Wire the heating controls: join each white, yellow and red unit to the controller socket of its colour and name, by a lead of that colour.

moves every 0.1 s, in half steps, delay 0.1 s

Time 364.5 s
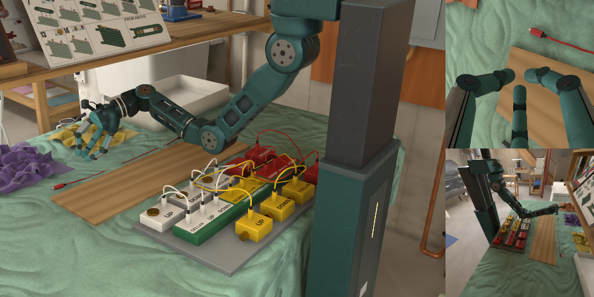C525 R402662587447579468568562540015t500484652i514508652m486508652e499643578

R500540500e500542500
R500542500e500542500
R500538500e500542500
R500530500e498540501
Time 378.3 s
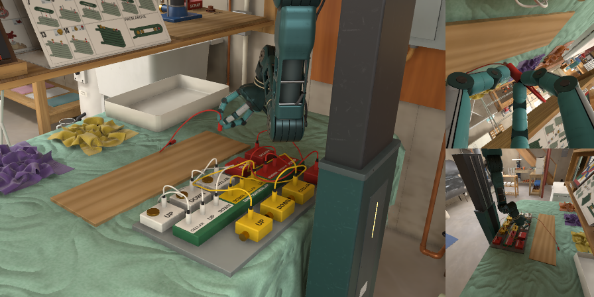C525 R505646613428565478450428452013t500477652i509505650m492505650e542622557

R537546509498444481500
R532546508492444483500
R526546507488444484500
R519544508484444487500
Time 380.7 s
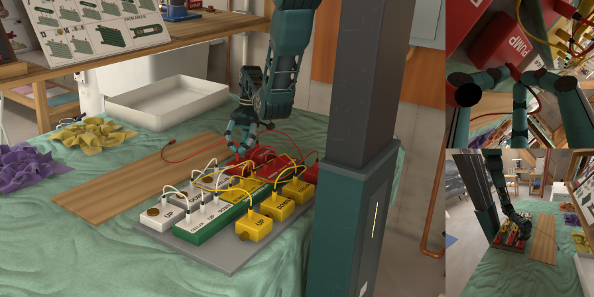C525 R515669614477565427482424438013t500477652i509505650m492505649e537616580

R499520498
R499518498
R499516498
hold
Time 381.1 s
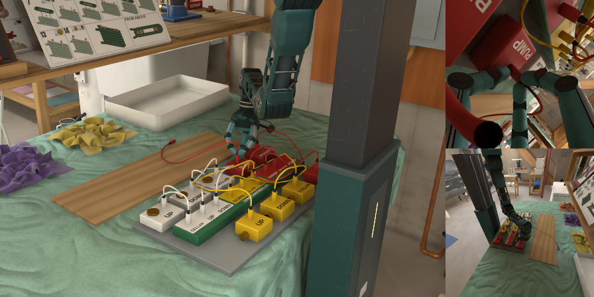C525 R515670614477565427482424438013t500477652i510505649m492505649e537616580

hold
R499504498
R500496500
R500496500
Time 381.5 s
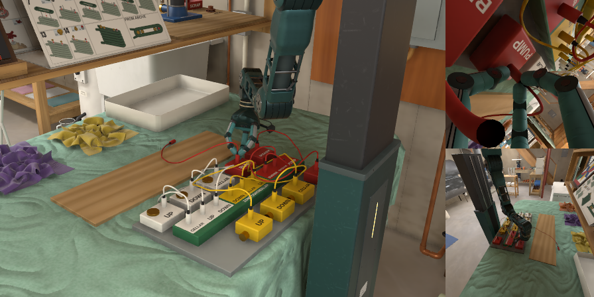C525 R515670614477565428482424438013t500477652i509505650m492505649e537617580

hold
hold
R500502500t500505500i505503502m494503503
Rt500503499i501500501m498501502
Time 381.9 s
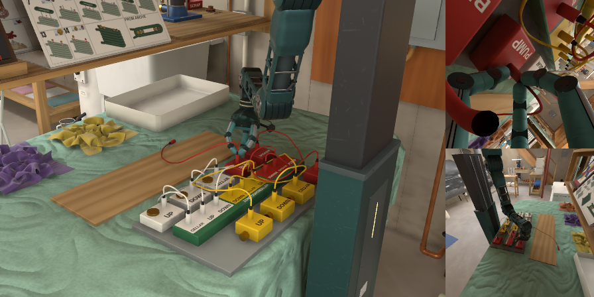C525 R515670614477565428481424438013t500477652i510506650m491505649e537617580

Rt500507497i495497498m504498499
R500500503t500502500i506503502m493504502
R505482522i507504502m492505502
R510460545i508505502m491505502
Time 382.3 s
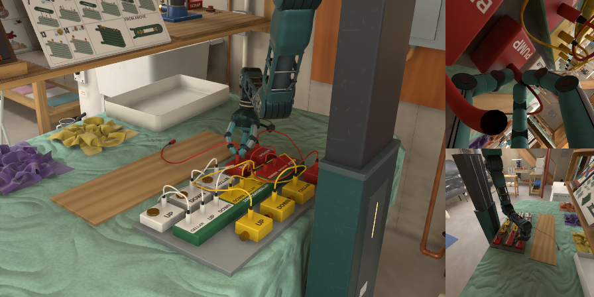C525 R516668616477565428481424438017t500482652i514508652m486508652e537616581

R516442569497498500500i503502501m497502501
R521432581494498499500i499500500m501500500
R523426587493498501500
R524424585491496502500
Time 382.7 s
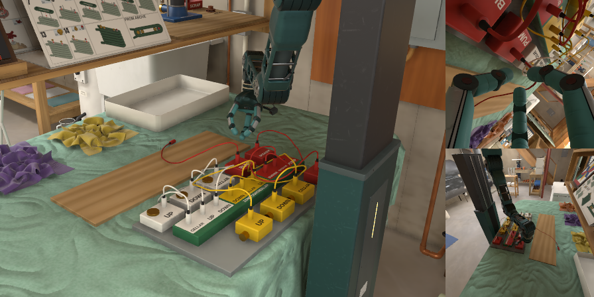C525 R519655631478563425482422440021t500481652i516510653m483510653e537607598

R523418581490496503500
R523414574490496503500
R522416564490496503500
R521422552490496503500
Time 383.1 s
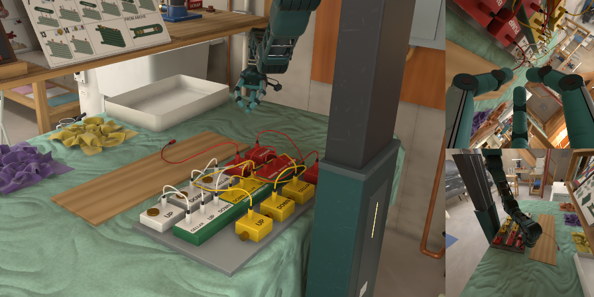C525 R525635648479555419486417447020t500481652i516509652m484509653e538589617

R514450530
hold
hold
hold
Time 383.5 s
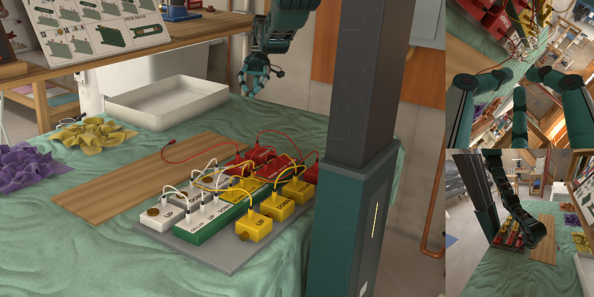C525 R526631650479554418487416448020t500481652i516509652m484509653e539582622

hold
hold
R501502502
R500502503
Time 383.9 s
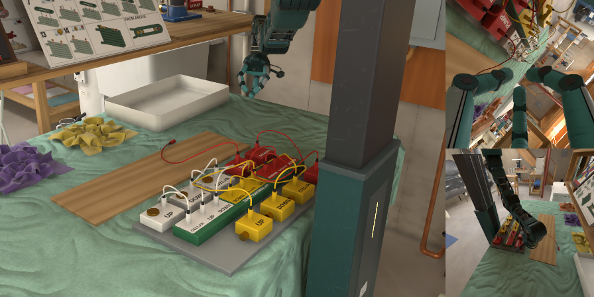C525 R526631650479554418487416448020t500481652i516509652m484509653e539582622

hold
hold
hold
R478492505501496479500t500497500i503502500m498501500
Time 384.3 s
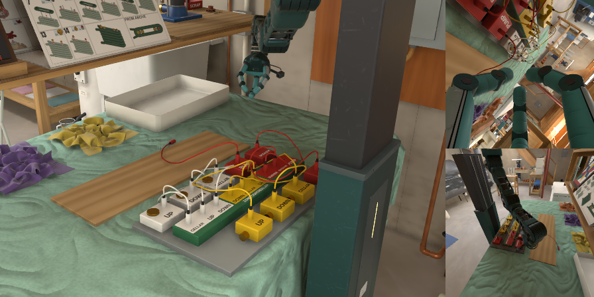C525 R526631651479554418487416448020t500481652i516509652m484509653e539581623

R455482510502492458500
R425476518514488450500
R411480522526484456500
R404482527537484463500
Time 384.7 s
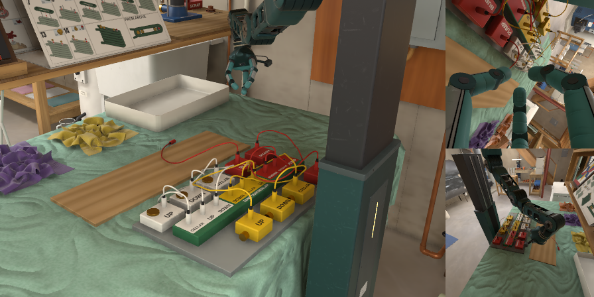C525 R514628654503564423467428439026t500479652i519511652m482510653e523575624

R407482528544484468500
R409480526550486476500
R411480522552488482500
R412478518553488486500
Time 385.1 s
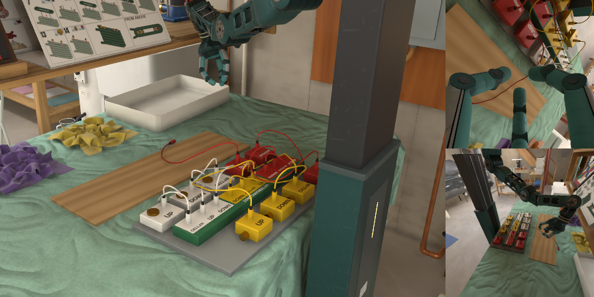C525 R495624661524583450463460416026t500478652i519511652m482510653e506575617

R413476513553488489500
R415474509552490492500
R420476505553490493500
R425482506554490498500
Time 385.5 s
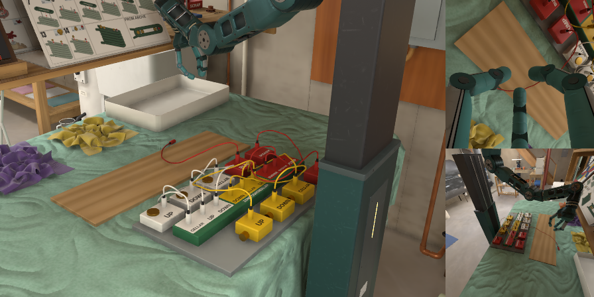C525 R478619664533594487469498405026t500478652i519511652m482510653e495580606

R431492506554488501500
R444506506553484499500
R455518505550484499500
R475516504530488499500
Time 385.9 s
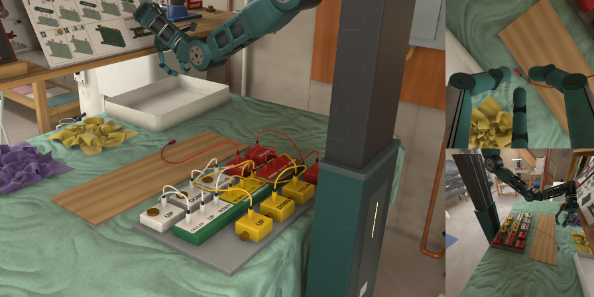C525 R465620667532590529480537409026t500478652i519511652m482510653e492589594

R491506502
hold
R503502500500500500500
hold
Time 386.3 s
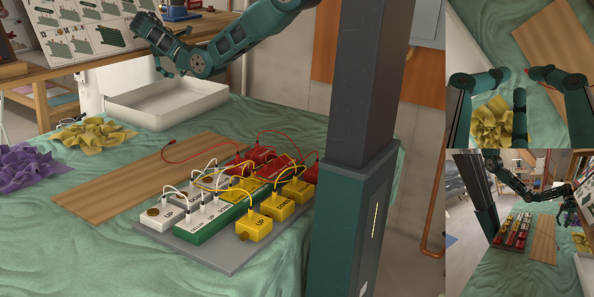C525 R465621667532589531481538410026t500478652i519511652m482510653e492591592

hold
R499504498
R500516500e500512500
R500528500e500528500
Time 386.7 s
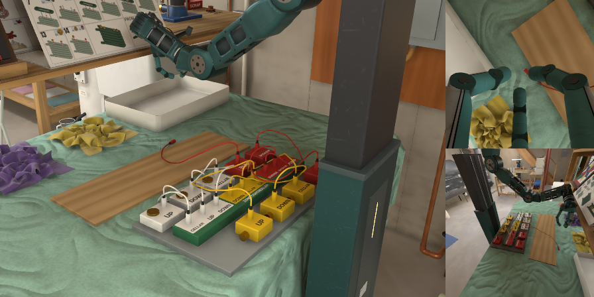C525 R465623667532589531481538410026t500478652i519511652m482510653e492592592

R501538502e500540500
R500546500e500544500
R500552500e502544499
R500548500e500542500
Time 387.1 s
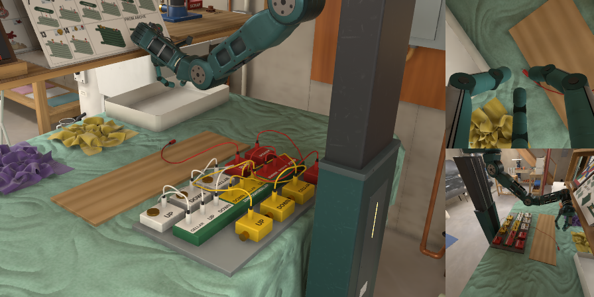C525 R465632667532590531481538410026t500478652i519511652m482510653e492601592

R500542500e500542500
R500540500e500542500
R500544500e500542500
R500542500e500542500
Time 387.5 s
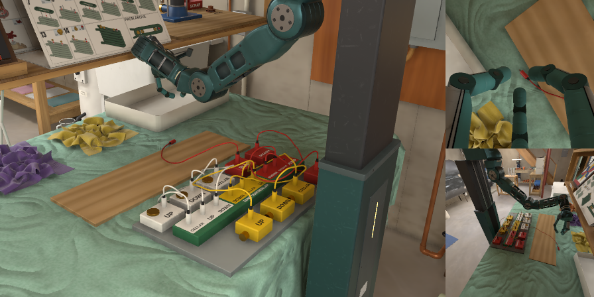C525 R465642667532590531481538410026t500478652i519511652m482510653e492610592

R500542500e500542500
R500540500e500542500
R500542500e500542500
R500540500e500542500
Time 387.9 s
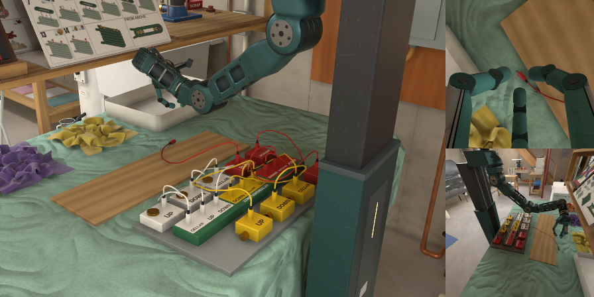C525 R465649667532589531481538410026t500478652i519511652m482510653e492618592

R500540500e500542500
R500540500e500542500
R500542500e500542500
R500542500e500542500
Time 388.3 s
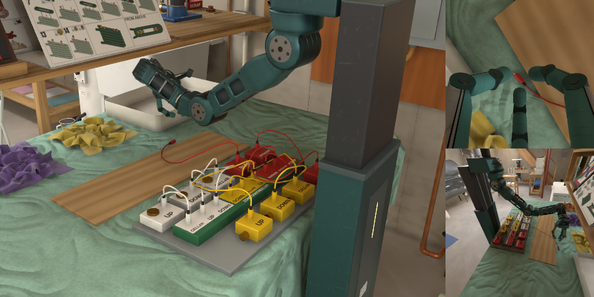C525 R465658667532589531481538410026t500478652i519511652m482510653e492627592

R500542500e500542500
R500540500e500542500
R500540500e500542500
R500536500e498540501
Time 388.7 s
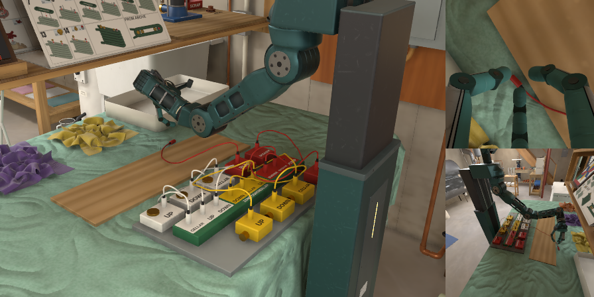C525 R465667667532589531481538410026t500478652i519511652m482510653e492636592

R500526500e498536501
R500514500e498522501
hold
hold
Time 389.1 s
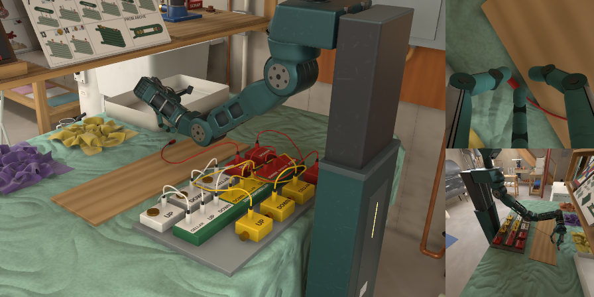C525 R465670667532589531481538410026t500478652i519511652m482510653e492641592

hold
hold
R484502512
R472502522500502500500
R476500519
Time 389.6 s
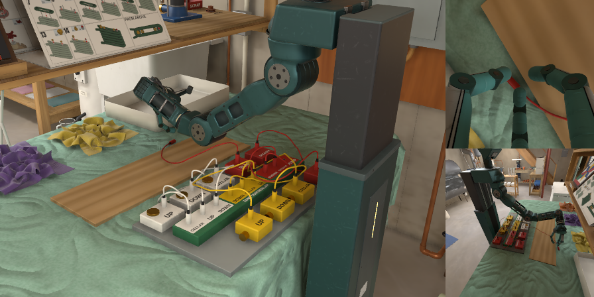C525 R463670669532589531481538410026t500478652i519511652m482510653e490637594

hold
hold
hold
hold
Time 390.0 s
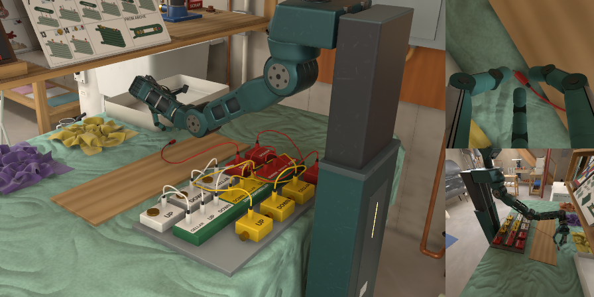C525 R461670670532589531480538410026t500478652i519511652m482510653e489635595

R496522514500498500500
R490544523
R487554523
R488548514500498503500
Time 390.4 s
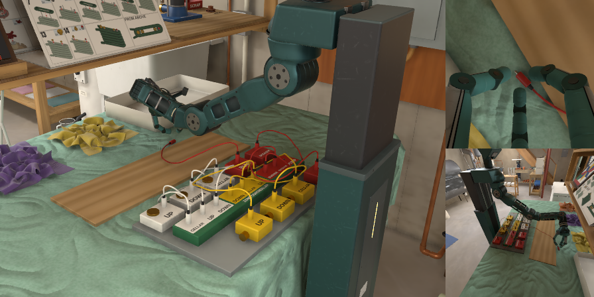C525 R460676673532589531481538410026t500478652i519511652m482510653e487632597

R493538508
R498528501
R500518500
R500512500
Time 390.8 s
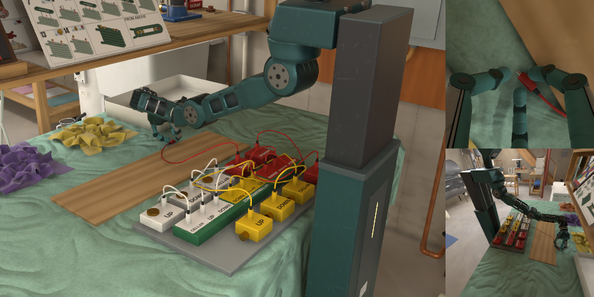C525 R458684675531590531481538409026t500478652i519511652m482510653e487630598

hold
R500502500
hold
Rm499501500
hold
R500502500
R500504500
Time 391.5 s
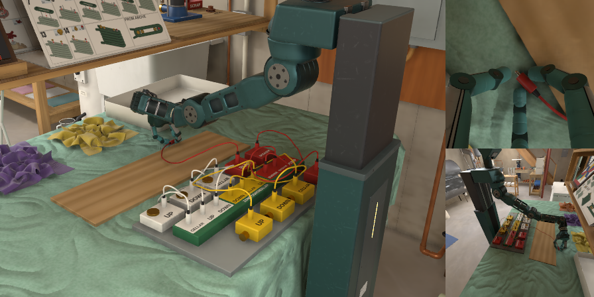C525 R458685675531590531481538409026t500478652i519511652m482510652e487629598

hold
Rm498501501
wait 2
Rt500494500i486492496m515491495
Ri485491494m516491493
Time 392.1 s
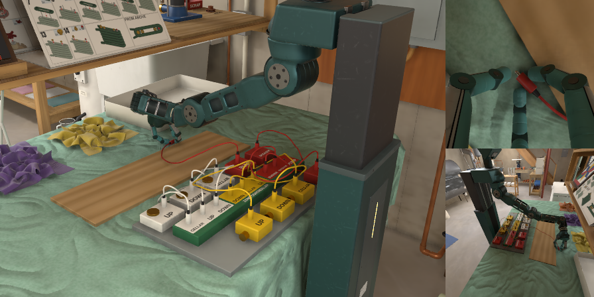C525 R458685675531590531481538409024t500478652i517510652m484509652e486629598

Ri487492495
R500500500m509495495
Rm508496496
Rm508496496
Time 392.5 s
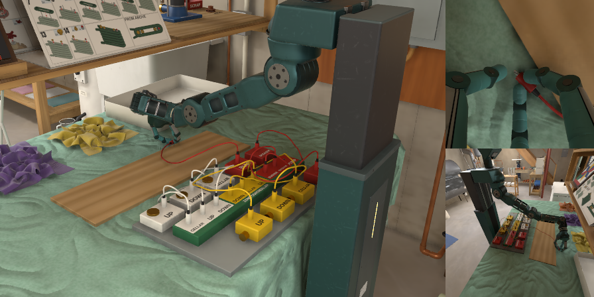C525 R458685675531590531481538409020t500473652i513507651m489506650e486629598

Rm508496496
Rm508496496
Rm508496496
hold
hold
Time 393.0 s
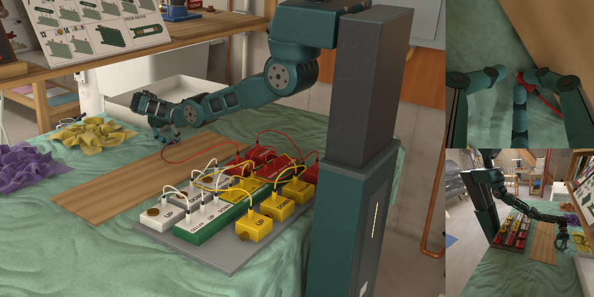C525 R458685675531590531481538409020t500473652i512507651m489506651e486629598

R503488498
R505476496
R506470495
R506472495
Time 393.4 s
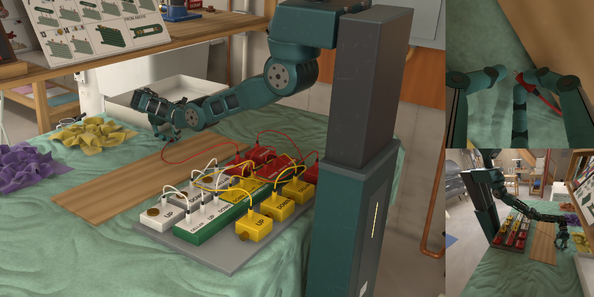C525 R459681674531590531481538409020t500473652i512507651m489507651e488632597

R503482498
hold
hold
R500500500
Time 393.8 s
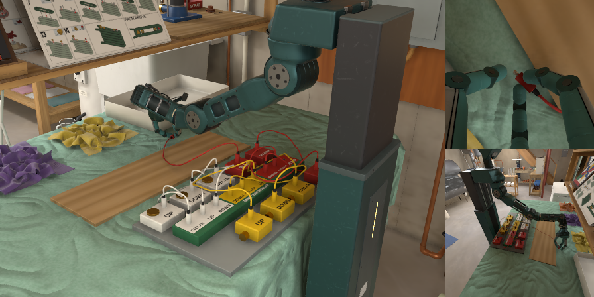C525 R459679674531590531481538409020t500473652i512507651m489507651e488633597

R503498498500502500500
R516496488500510500500
R531496475500520500500
R539502469500526500500
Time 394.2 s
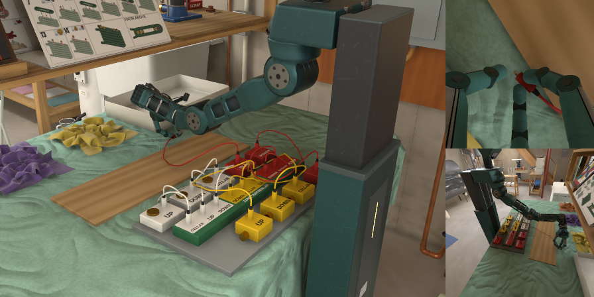C525 R463678671533590529475538411020t500473652i512507651m489507651e489635596

R538508470500526497500
R527514479500516497500
R514514489
R506512495
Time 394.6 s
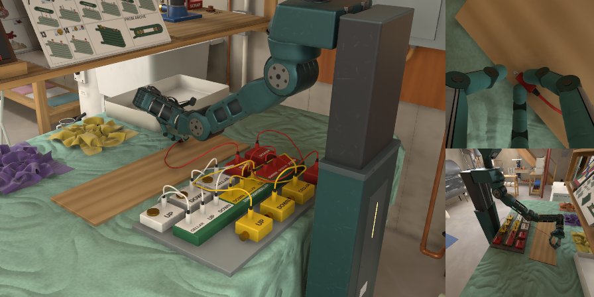C525 R468681667537590525465539415020t500473652i512507651m489507651e491638594

R503508498
hold
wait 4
R500498500
hold
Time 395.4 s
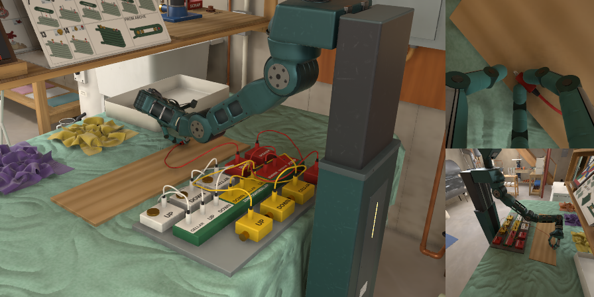C525 R469682666537589525465539415020t500473652i512507651m489507651e491639594

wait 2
Ri510506499m491505498
Ri509505498
Ri509505498m491505498
Ri506503500m492504501
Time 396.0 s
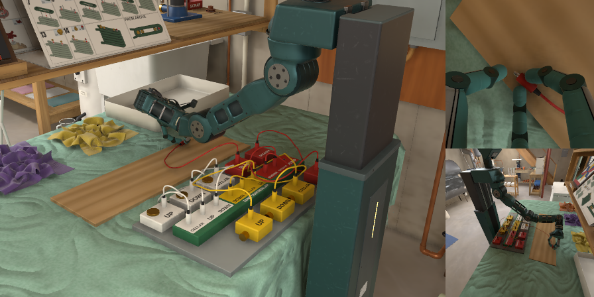C525 R469682666537589525465539415031t500473652i520511649m482511649e491639594

Ri501500502m498501503
Ri498499503m501499503
hold
Rm503498502
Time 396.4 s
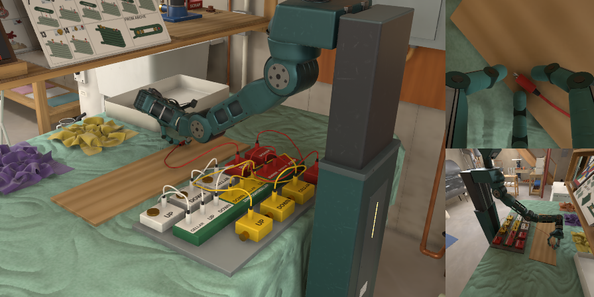C525 R469681666537589525465539415034t500473652i521512652m479512651e491639594

hold
hold
hold
hold
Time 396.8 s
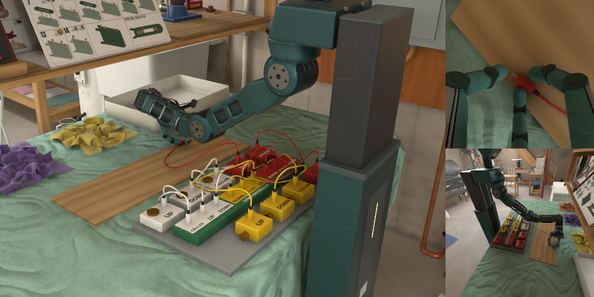C525 R469681666537590525465539415031t500473652i519511652m481511652e491639594

Rm499501500
Rm498501500
Rm497502499
hold
R500502500m497502500
Rm499501501
Rm500500502
R500500500m500500503
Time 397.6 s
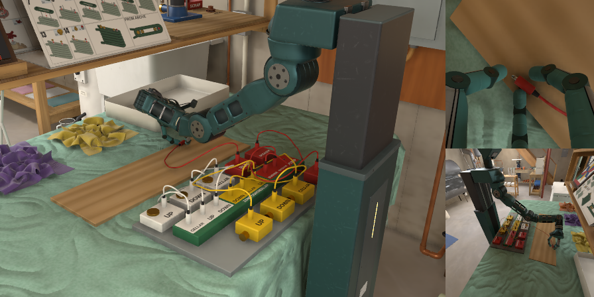C525 R469681666537590525465539415031t500473652i519511652m481511652e491639594

R501492502m501500503e501492502
R501476502e501476502
R501460502e500462500
R500446500m501500498e500456500
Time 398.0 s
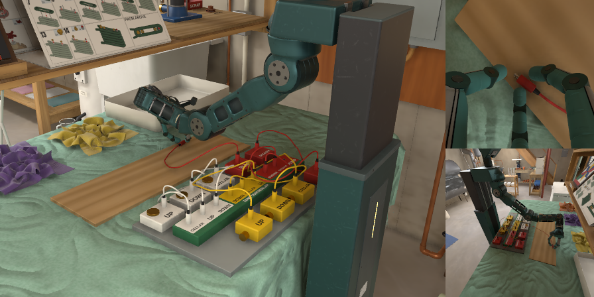C525 R469677667537590525465538415031t500473652i519511652m481511655e491635594

R502448499e500458500
R500454500e500458500
R500460500e500458500
R500462500e500458500
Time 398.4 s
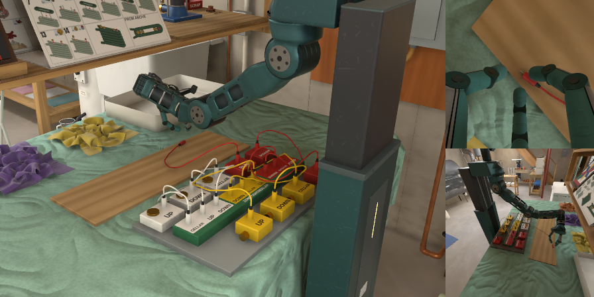C525 R469667666537590525465539415031t500473652i519511652m482511653e491626594

R500472500e502458499
hold
hold
hold
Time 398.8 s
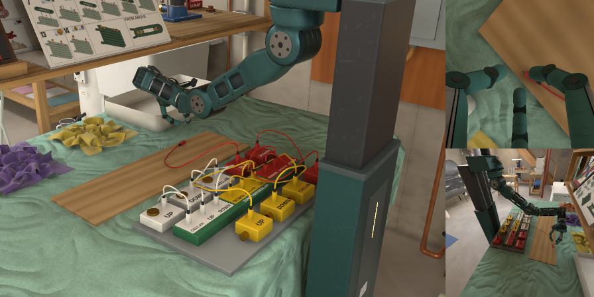C525 R469663666537589525465539415031t500473652i519511652m482511653e491621594

R500498500
hold
R499496496502500503500t500503500i497498500m503498500
R494492489518502514500t500509500i496498500m504498500
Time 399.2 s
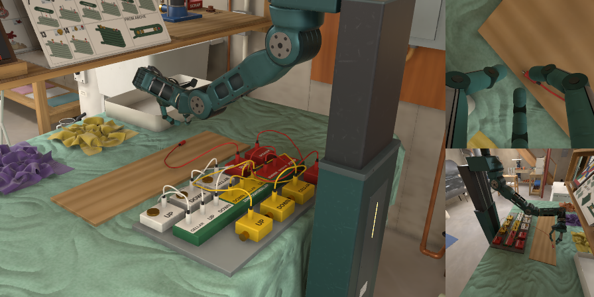C525 R469663666536590526464539415030t500473652i519511652m482510653e492621593

R490488477535504521500t500511500i496498500
R482490458544504524500t500503499i495497498m505497498
R474496441545502518500t500512494i481489490m519489490
R467516432541500503500t500502499i498499499m502499499
